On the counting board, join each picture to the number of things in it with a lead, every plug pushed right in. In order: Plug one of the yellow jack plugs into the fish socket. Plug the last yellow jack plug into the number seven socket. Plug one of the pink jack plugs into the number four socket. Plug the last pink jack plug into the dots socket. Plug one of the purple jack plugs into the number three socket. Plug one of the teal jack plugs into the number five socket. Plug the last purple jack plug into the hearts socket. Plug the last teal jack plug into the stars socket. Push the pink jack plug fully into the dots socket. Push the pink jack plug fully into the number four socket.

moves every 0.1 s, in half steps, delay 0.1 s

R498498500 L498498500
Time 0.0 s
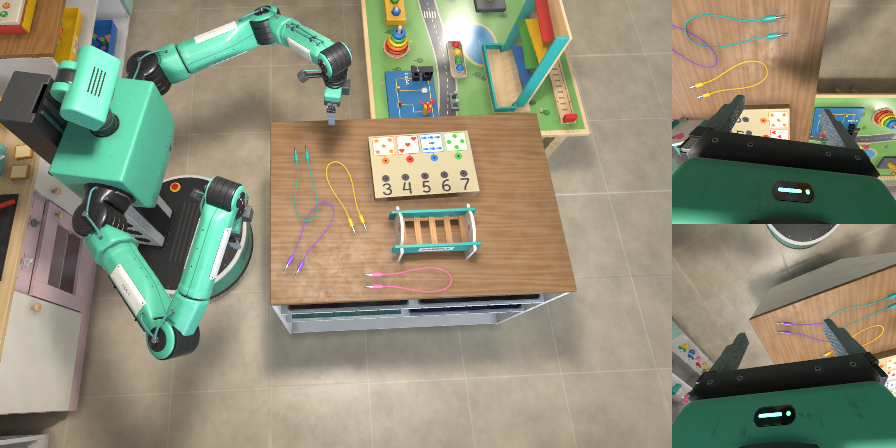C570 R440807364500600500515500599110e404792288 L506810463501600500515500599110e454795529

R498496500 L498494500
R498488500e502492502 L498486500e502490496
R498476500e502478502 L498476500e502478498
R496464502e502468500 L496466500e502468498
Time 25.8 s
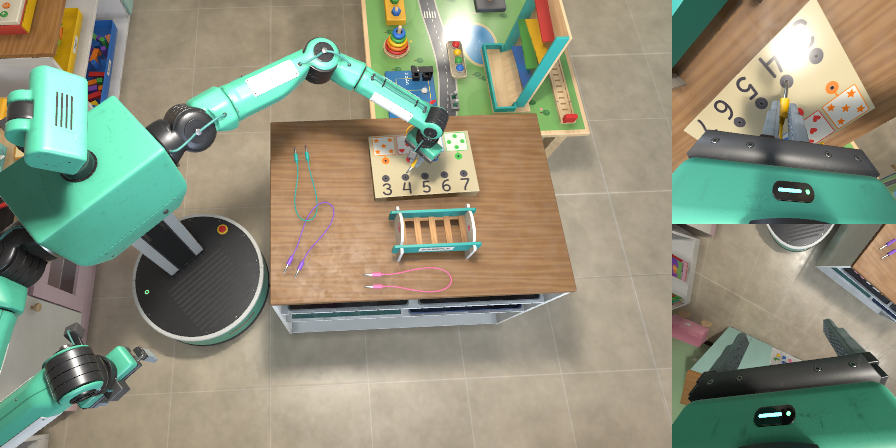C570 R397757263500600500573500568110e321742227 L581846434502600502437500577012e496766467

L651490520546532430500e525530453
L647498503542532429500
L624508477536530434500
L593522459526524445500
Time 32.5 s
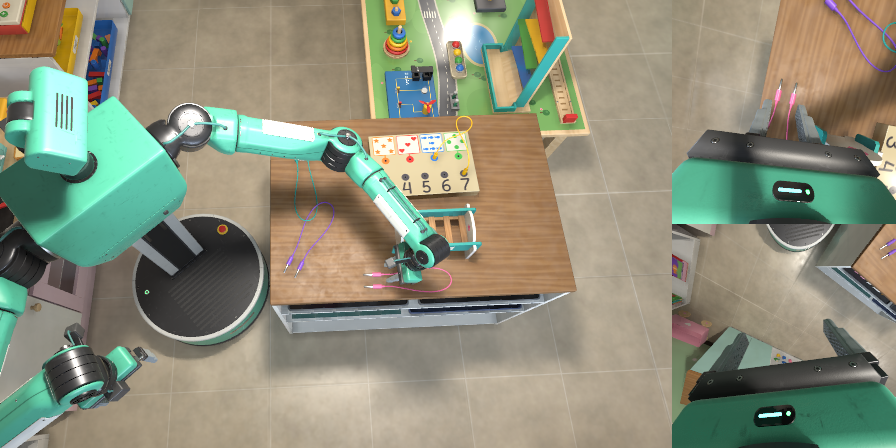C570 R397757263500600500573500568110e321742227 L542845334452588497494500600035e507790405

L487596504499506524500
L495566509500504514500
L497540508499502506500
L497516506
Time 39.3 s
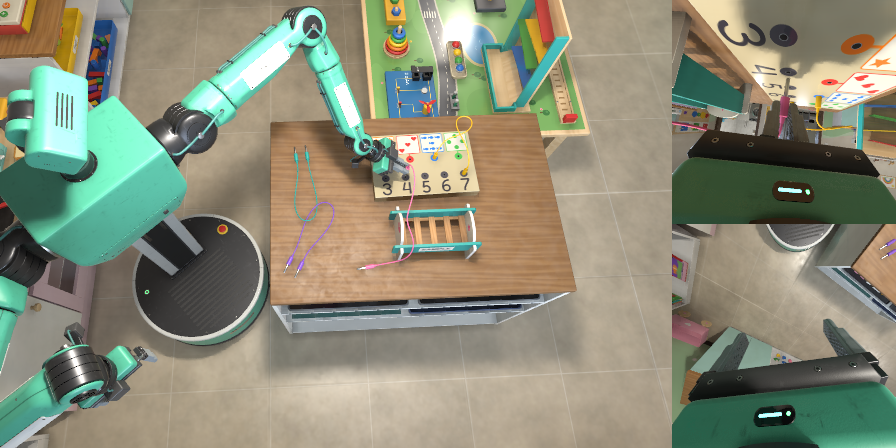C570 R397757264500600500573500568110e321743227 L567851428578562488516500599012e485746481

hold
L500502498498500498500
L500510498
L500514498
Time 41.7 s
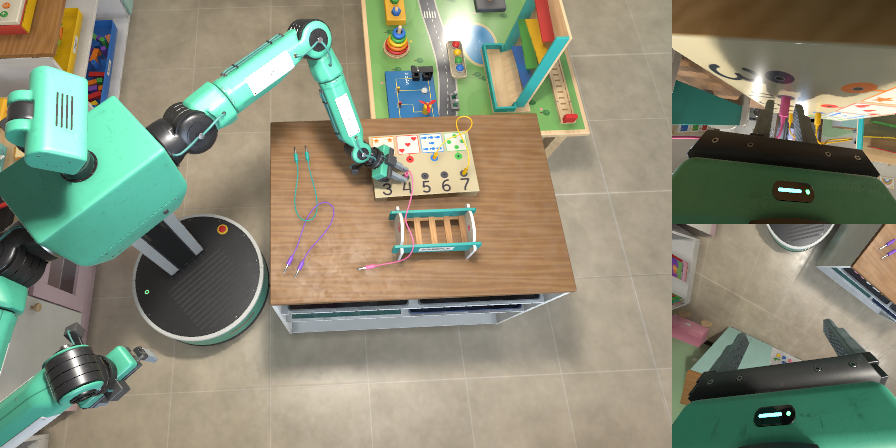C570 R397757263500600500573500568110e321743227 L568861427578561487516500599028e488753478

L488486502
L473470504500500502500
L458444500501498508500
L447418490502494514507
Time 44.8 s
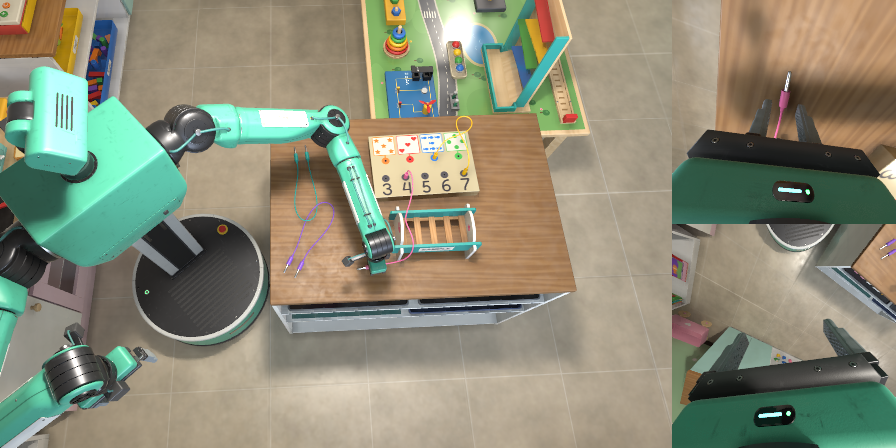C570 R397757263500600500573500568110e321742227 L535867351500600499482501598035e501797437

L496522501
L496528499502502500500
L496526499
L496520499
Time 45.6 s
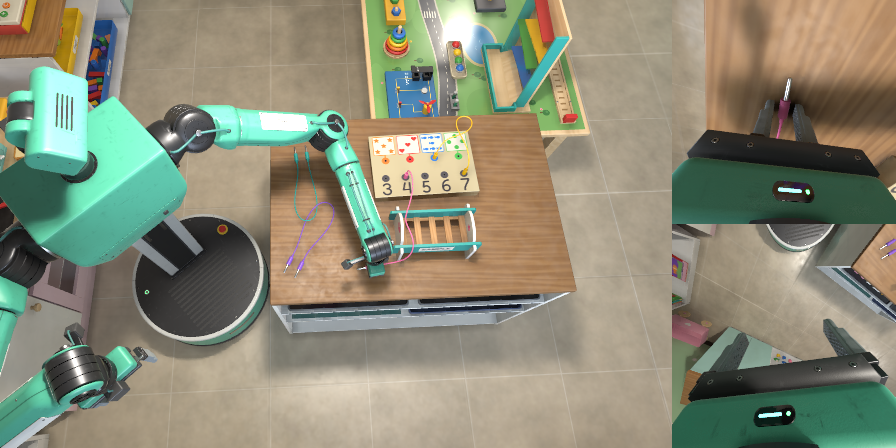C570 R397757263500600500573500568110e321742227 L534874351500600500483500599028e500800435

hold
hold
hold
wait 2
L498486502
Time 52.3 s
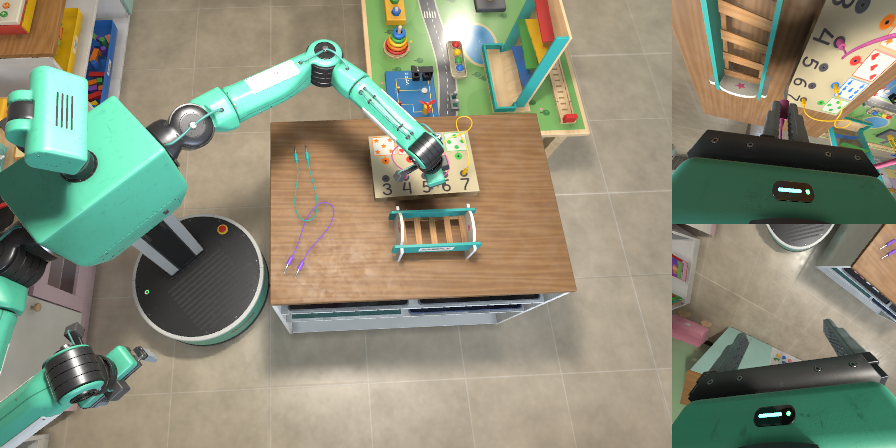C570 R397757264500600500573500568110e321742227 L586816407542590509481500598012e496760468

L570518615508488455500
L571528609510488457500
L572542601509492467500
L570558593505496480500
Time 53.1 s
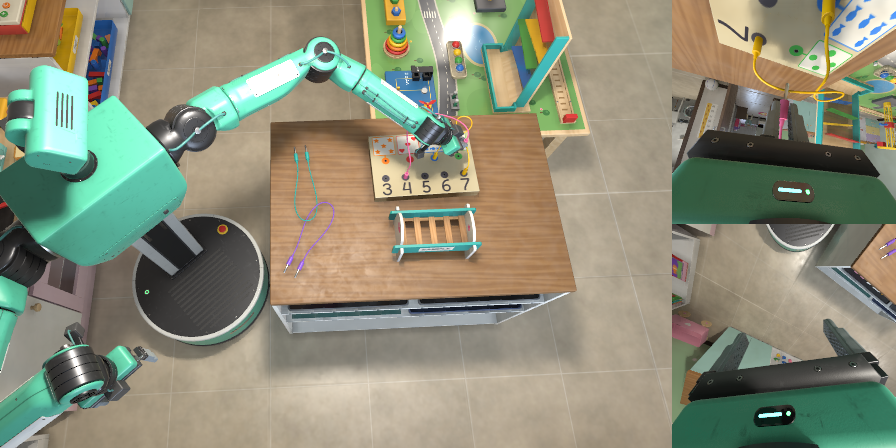C570 R397757264500600500573500568110e321742227 L615841446568570519473500596012e496767467

L507568511
L498540502
L494520499
hold
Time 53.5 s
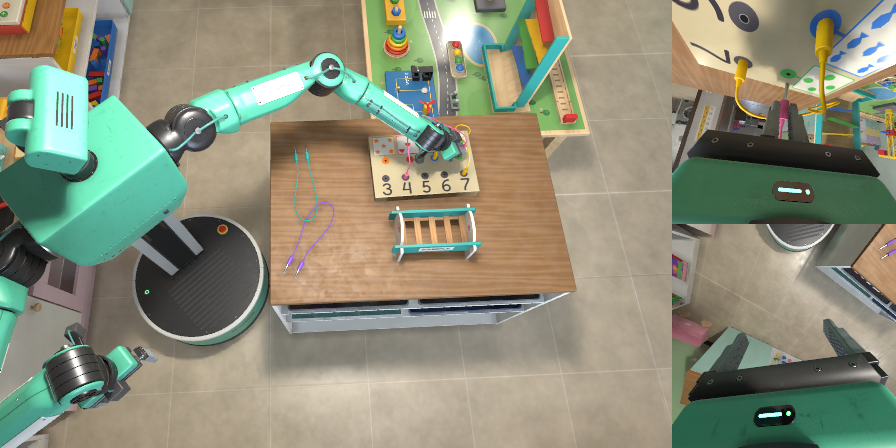C570 R397757263500600500573500568110e320742227 L616851447568570519473500596012e498772463

hold
hold
hold
hold
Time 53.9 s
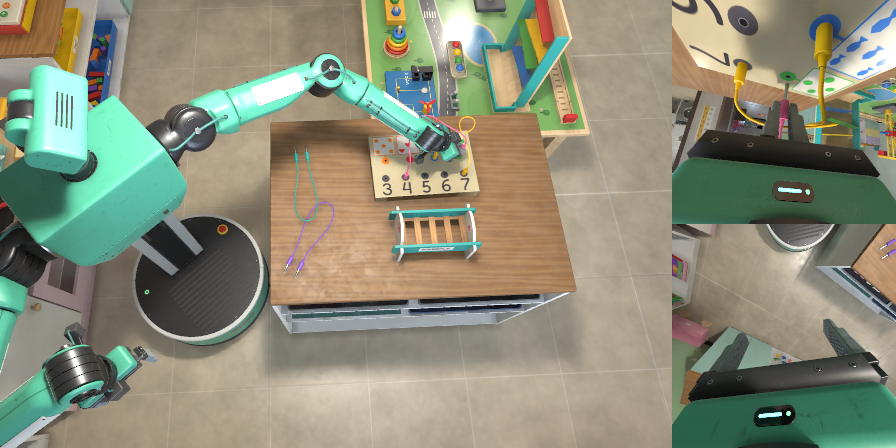C570 R397757264500600500573500568110e321742227 L616852447568570519473500596012e498772462

L496496497
hold
hold
hold
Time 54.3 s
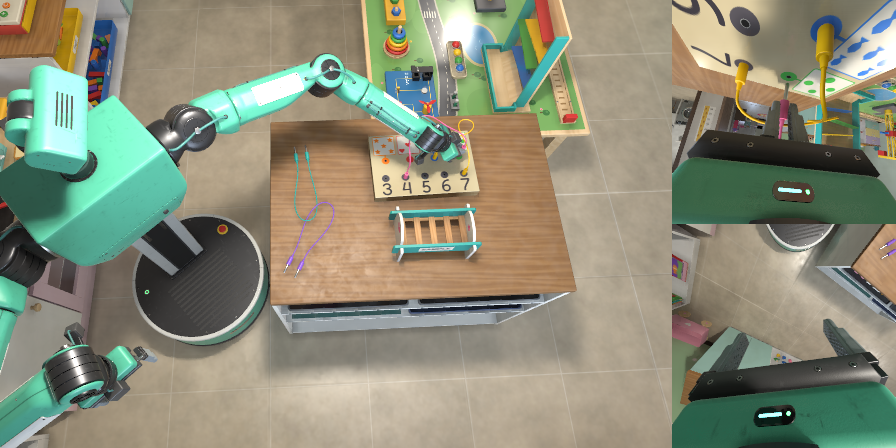C570 R397757264500600500573500568110e321742227 L616852447568570519472500596012e498772462

hold
hold
hold
hold
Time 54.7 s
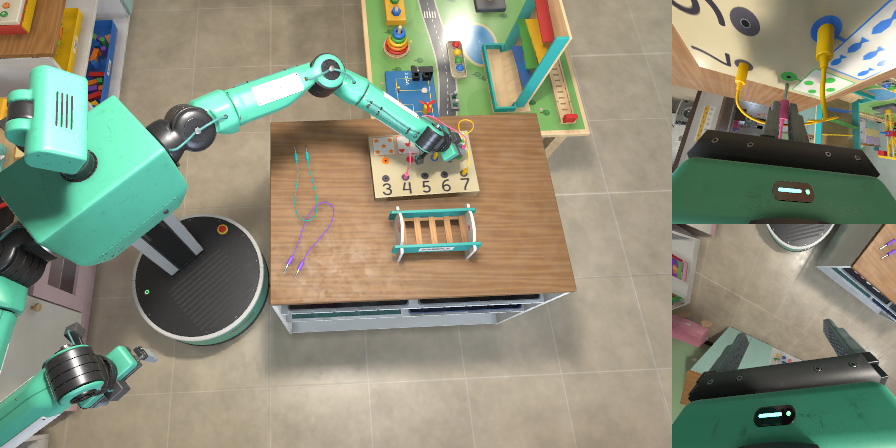C570 R397757264500600500573500568110e321742227 L616852447568570519472500596012e498772462

hold
hold
hold
hold
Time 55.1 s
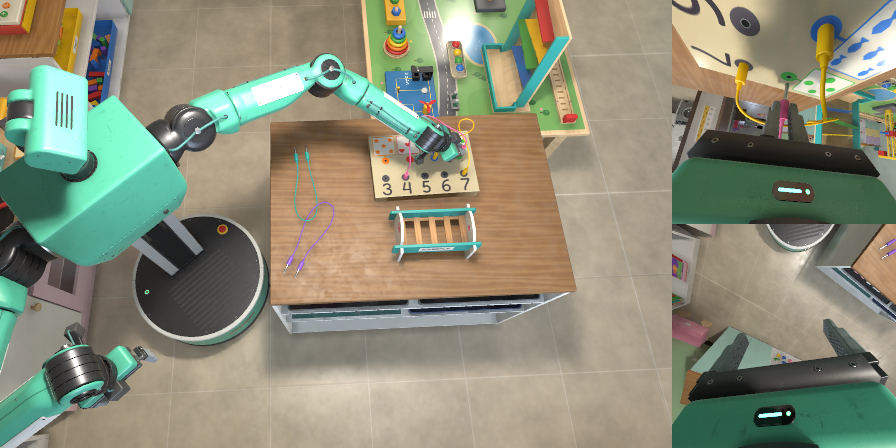C570 R397757264500600500573500568110e321742227 L616852447568570519472500596012e498772462

L498504502
L497510504
L498514502
L498514500
L498516500
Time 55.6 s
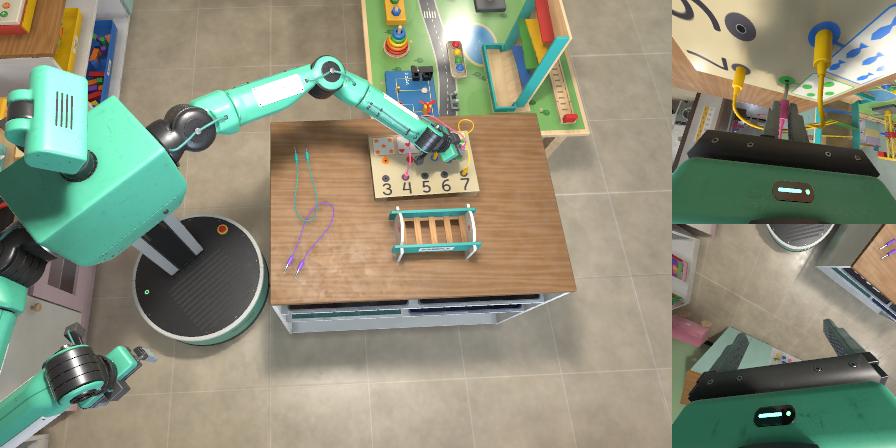C570 R397757264500600500573500568110e321742227 L616855447568571519473500596012e498774461

L498520502
L498526502
L498528500
L498528500
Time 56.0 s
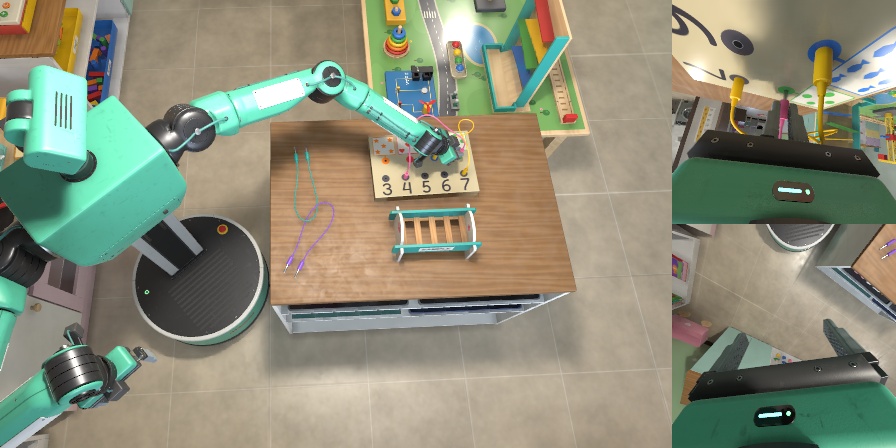C570 R397757263500600500573500568110e321742227 L616859447569570519472501596012e499777459

L498530500500500502500
L498528500
hold
L498506500
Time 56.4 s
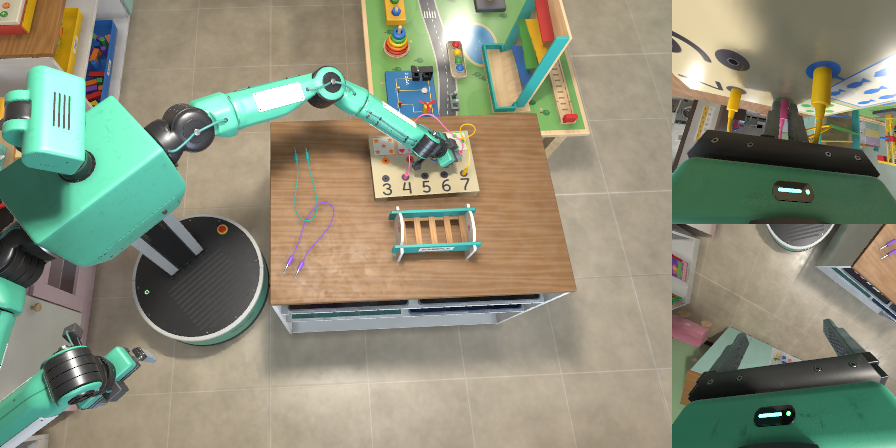C570 R396757263500600500573500568110e321742227 L616862447569569520472501596012e499779458

L498498500
L498496500
hold
hold
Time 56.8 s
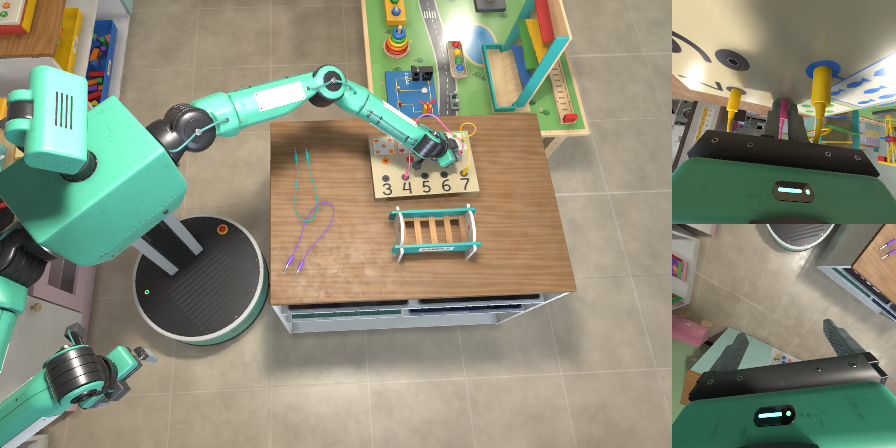C570 R397757264500600500573500568110e321742227 L616862447568570519472500596012e499778458

hold
hold
hold
L498494500500500500516
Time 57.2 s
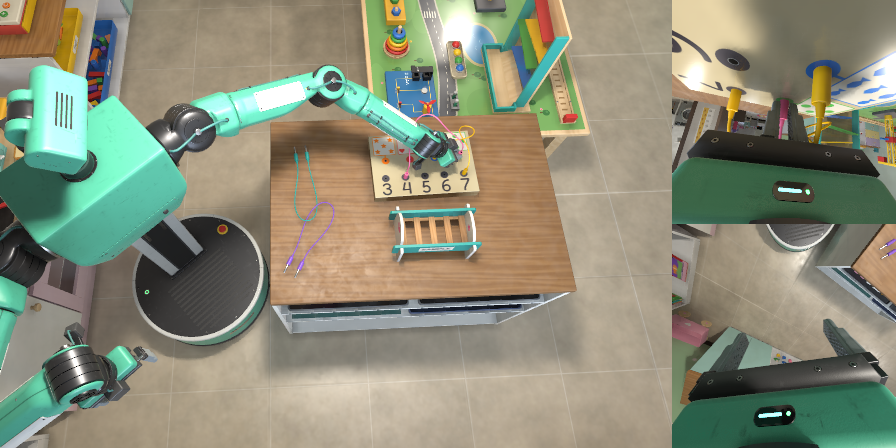C570 R397757264500600500573500568110e321742227 L616862447568570520472500596012e499778458

hold
hold
hold
L498494502
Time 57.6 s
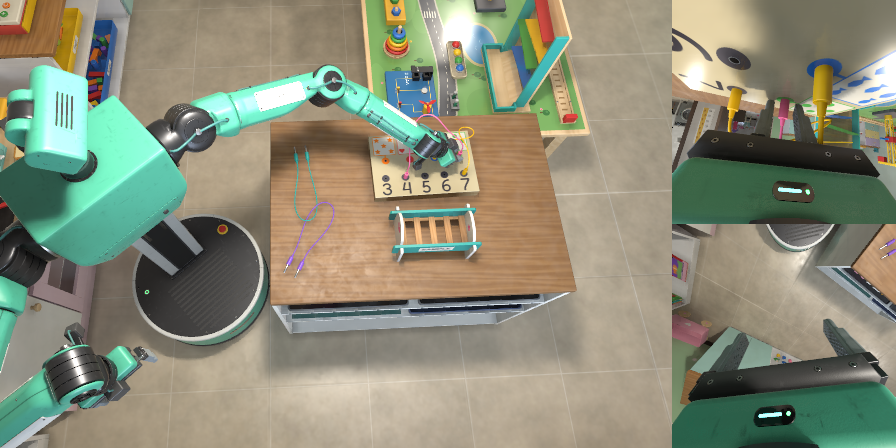C570 R397757263500600500573500568110e321742227 L616861447568571520472500596028e499778458

L496480499
L494458499
L490422499
L486392498500500500508
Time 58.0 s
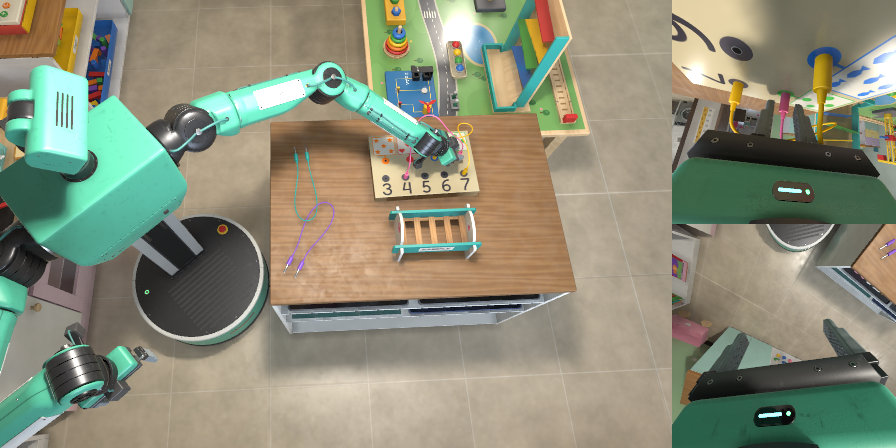C570 R397757264500600500573500568110e321742227 L615856447568571520472500596028e498772463

L484376496
L479376495497504504500
L450400499496516516500
L417432502494530527500
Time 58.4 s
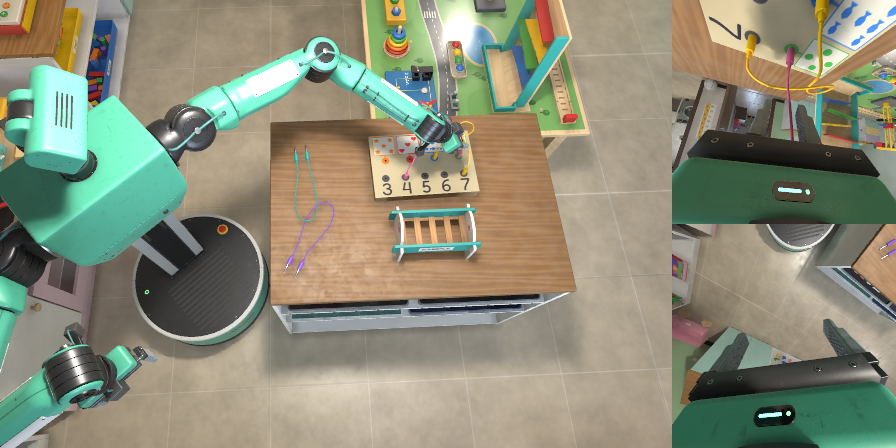C570 R397757263500600500573500568110e320742227 L611831446567572517475501597036e492758473

L387456510495540536500e445420563
L363478511498548544500e444428553
L353498509501550549500e452442540
L353508507505550549500
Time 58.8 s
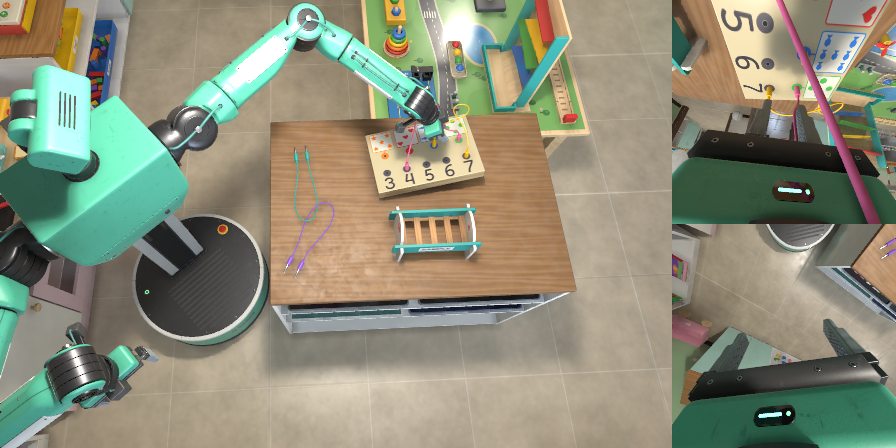C570 R397756264500600500573500568110e320742227 L588827447548588498505499600036e480741485

L353514507509550550500
L357518512513550548500
L359518512518550547500
L361520514522550544500
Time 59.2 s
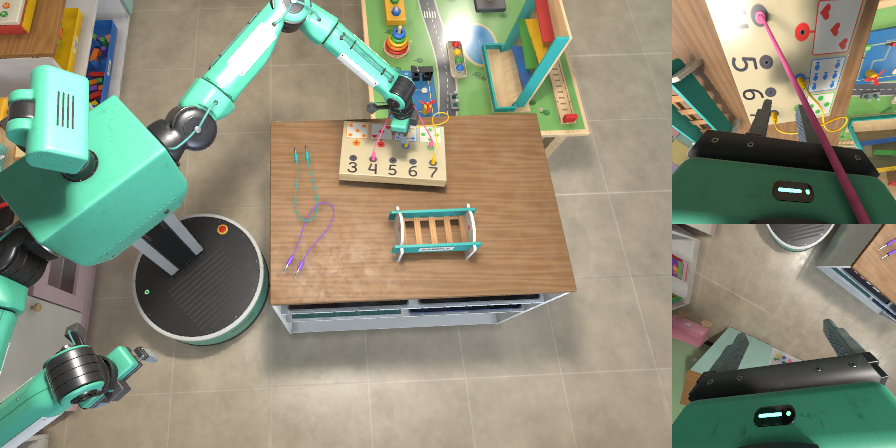C570 R397757264500600500573500568110e320742227 L557833448514599494540500592036e474734488

L365522515527550540500
L367526511529548538500
L369528512534548533500
L371530512536548529500
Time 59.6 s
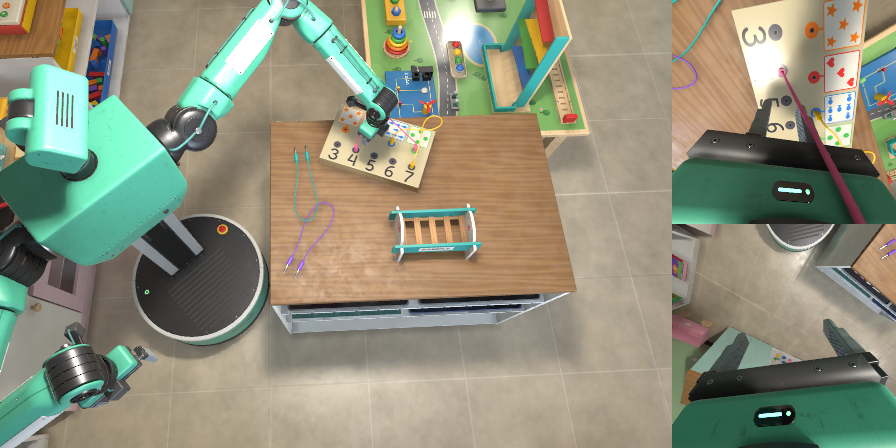C570 R397757264500600500573500568110e320742227 L528840451486598513570501571036e474731487

L373536512537546525500
L377542511535546521500
L379544511538546518500
L383546510538544514500
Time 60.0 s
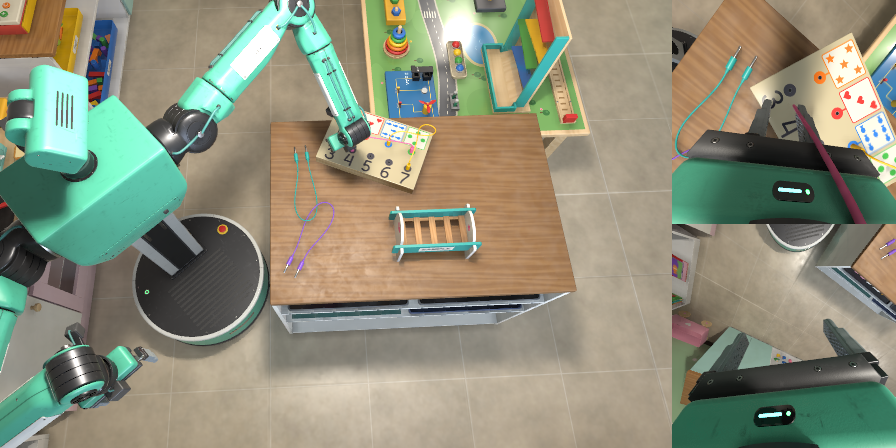C570 R397757264500600500573500568110e321742227 L503849453479587544591501542036e481736483

L396552507535536511500
L418554507527528508500
L451548505518518505500
L477538503510510501500
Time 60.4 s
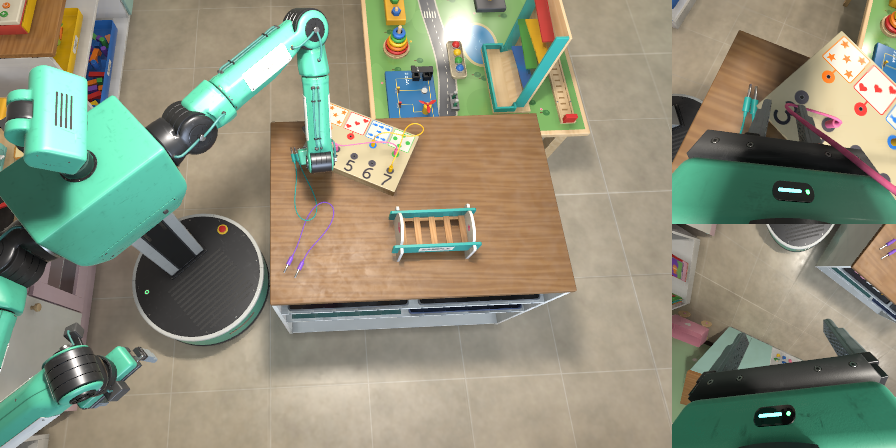C570 R397757263500600500573500568110e321742227 L484860454488573567598500518036e488752478

L494518501
L498504500
hold
hold
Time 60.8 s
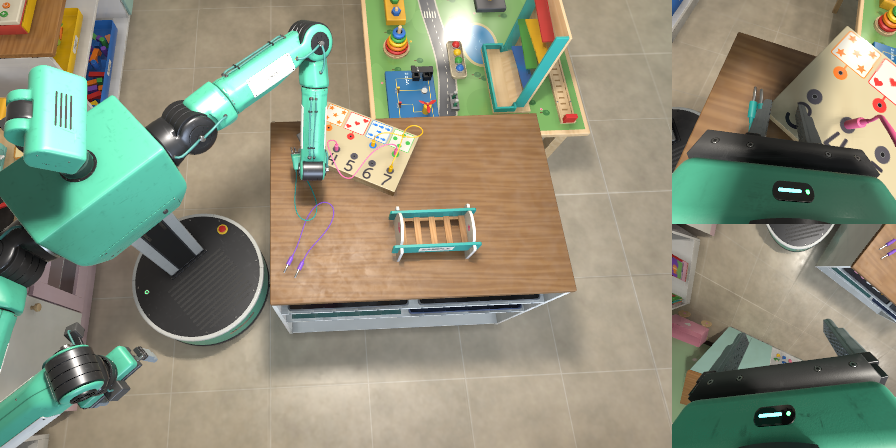C570 R397757263500600500573500568110e321742227 L483863454490571570599500515036e489755477

hold
hold
hold
hold
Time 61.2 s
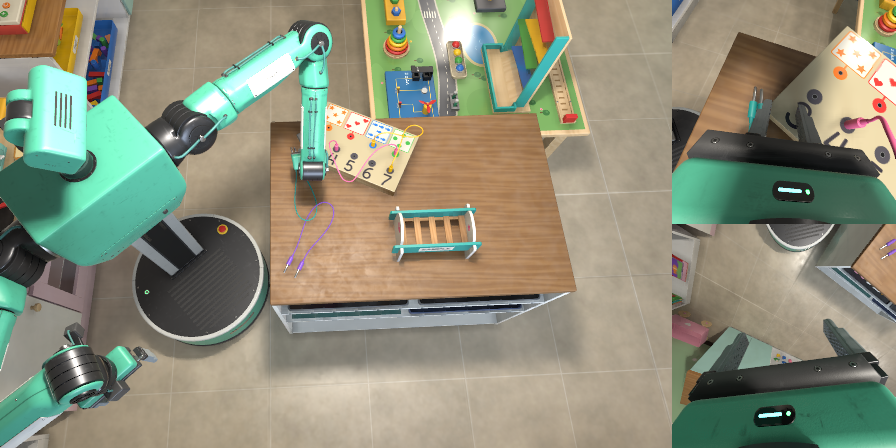C570 R397757263500600500573500568110e321742227 L483863454490571570599500515036e489755477

hold
hold
hold
hold
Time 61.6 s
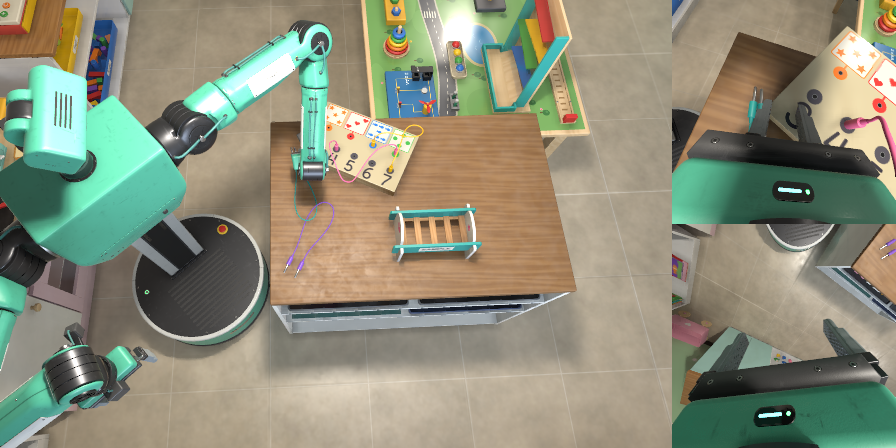C570 R397757263500600500573500568110e321742227 L483863454490571570599500515036e489755477

hold
hold
hold
L494490501
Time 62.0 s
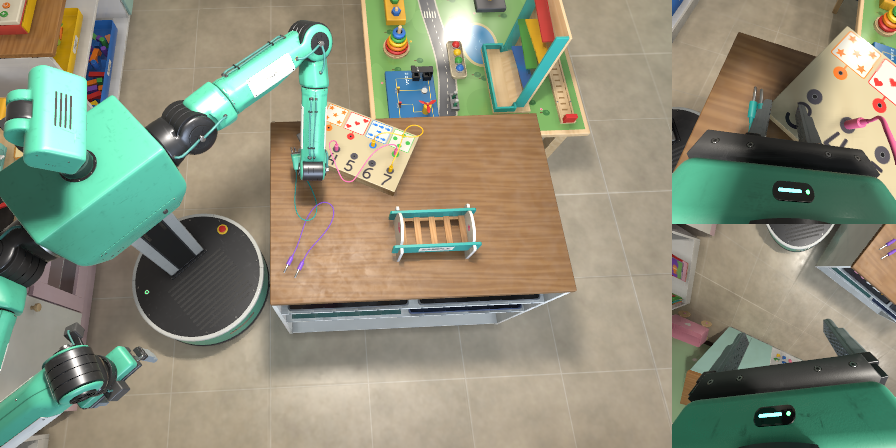C570 R397757263500600500573500568110e321742227 L483863454490571570599500515036e489755477

L489478507498498500500
L485466518486484498500
L482462528473470494540e459396533
L481470532463462489540
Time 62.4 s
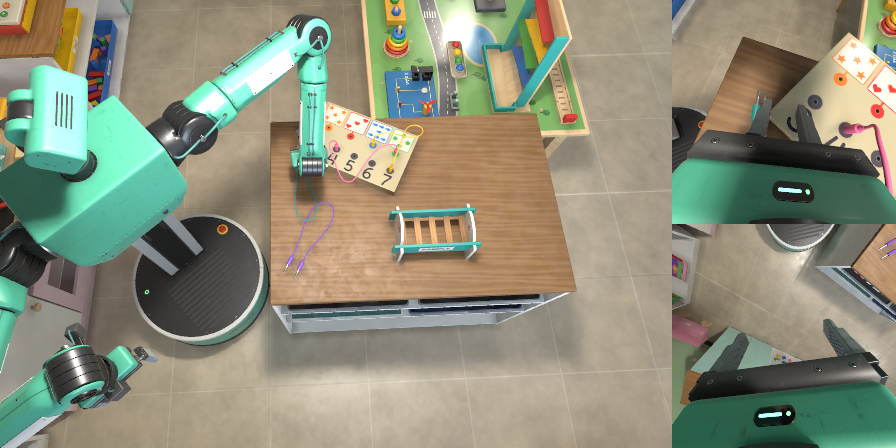C570 R397757263500600500573500568110e321742227 L481859457485575564597500523039e484741481

L486480530458458484540
L490488529458454482538
L492492525461454478500
L494492525463456475500
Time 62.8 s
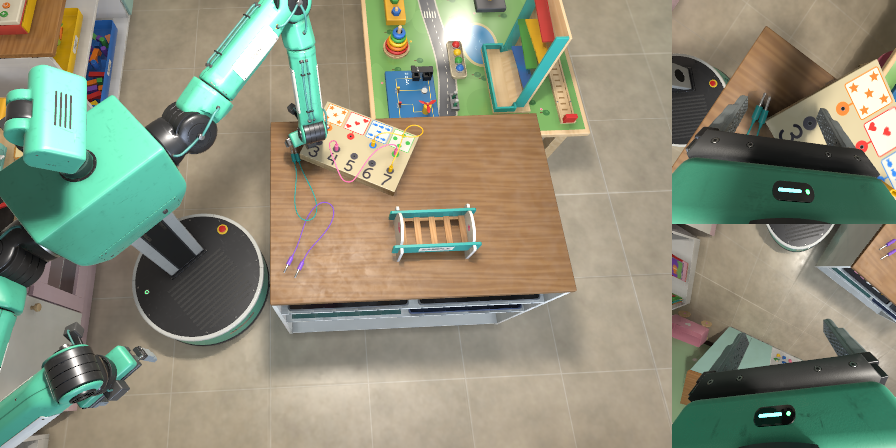C570 R397757264500600500573500568110e321742227 L478855463480592533585500552110e471720486

L494492527465456473500e434448521
L494496529468456469500e434464525
L494504529470456467500e435482529
L498516526474460468500e432510541
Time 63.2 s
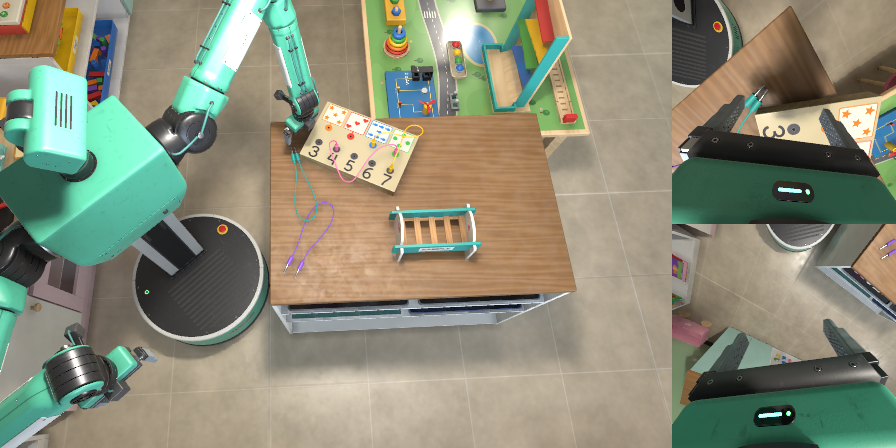C570 R397757264500600500573500568110e321742227 L477855469495600505563500577110e457712491

L503528521480464469500e419540555
L505542511485474476500e436560553
L505554505493488489500e472570538
L506552499498496498500e499562522
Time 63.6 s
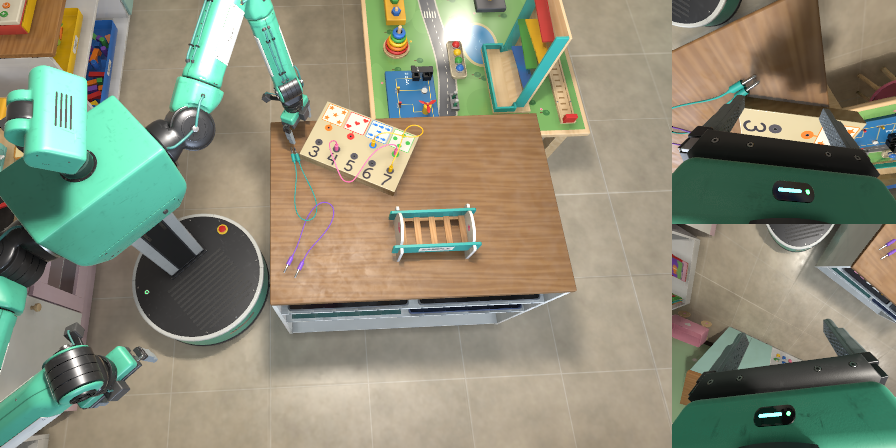C570 R397756264500600500573500568110e321742227 L478862473515599492544501590110e445723501

L506536499e507540509
L502518500e503520505
L498504500e502508502
Le502500500
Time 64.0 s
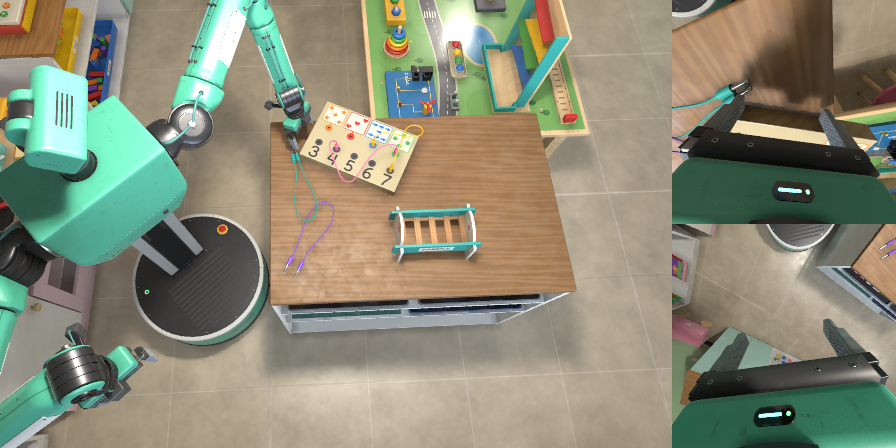C570 R397757263500600500573500568110e321742227 L480870473515599492543501590110e445729503

hold
hold
hold
hold
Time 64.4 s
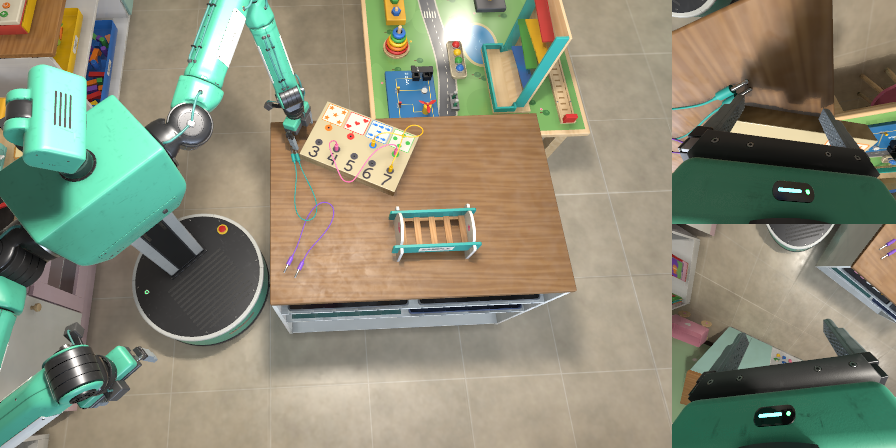C570 R397757264500600500573500568110e321742227 L479869473515599492543501590110e446729502

L498500502
hold
hold
hold
L502496498
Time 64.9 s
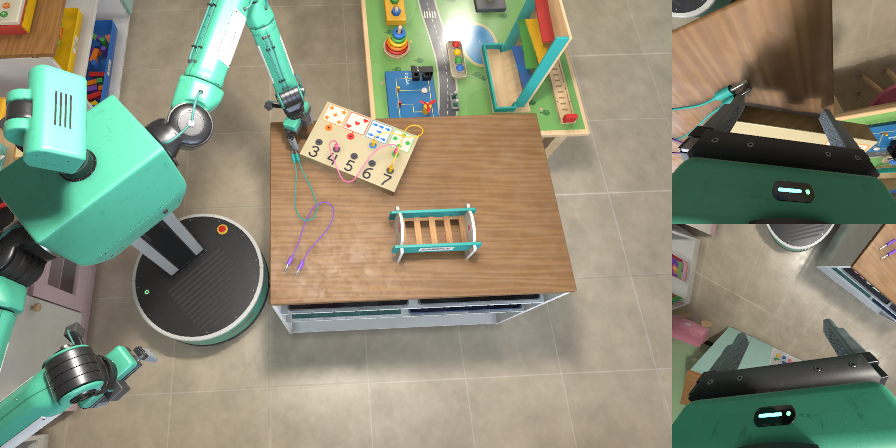C570 R397757264500600500573500568110e321742227 L480870473515599492543501590110e446729502

L507496495
L516496488500498498500
L523496481
L527496469500494498500
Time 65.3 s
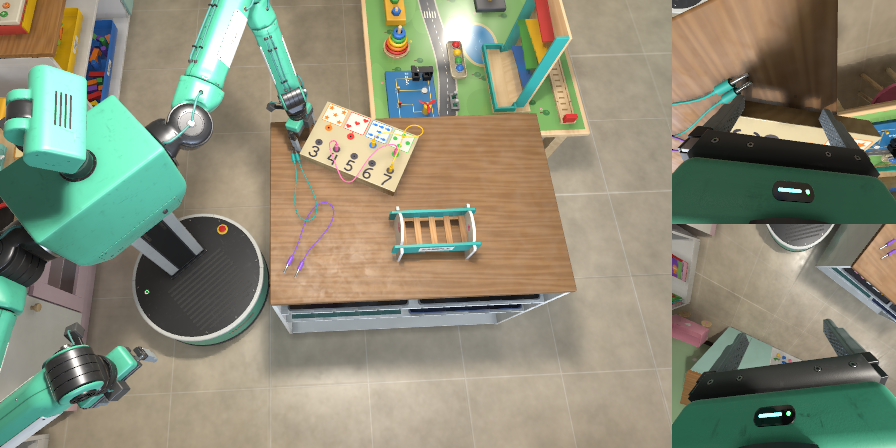C570 R397757264500600500573500568110e321742227 L482869471515599492542500591110e448730502

L536500459500490498500
L546498450500486498500
L550498449498486498500
L554498447497488495500
